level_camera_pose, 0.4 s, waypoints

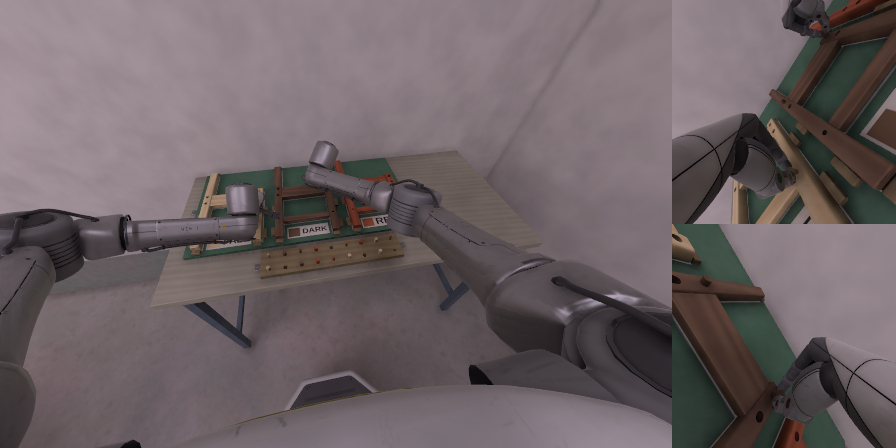R -41 592 738, 27 95 17, -43 -4 90, 0, tips 17 38 134, 17 60 135, 7 49 69, -11 46 61. L -283 590 527, -31 95 3, 1 3 -100, 0, tips 17 -40 134, 18 -58 136, 7 -48 71, -11 -45 63. Base. Camera 638, 0 77 64, 100 0 0
R490648435527595517457496590000t500500500i500500500m500500500r500500500 L429648382469595503501503400000t500500500i500500500m500500500r500500500 B500500500

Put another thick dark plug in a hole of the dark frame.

R490649435529595513470496595000t502513496i502487495 L429648382469595499514503401000t500486495i502513495m500500497r500499499
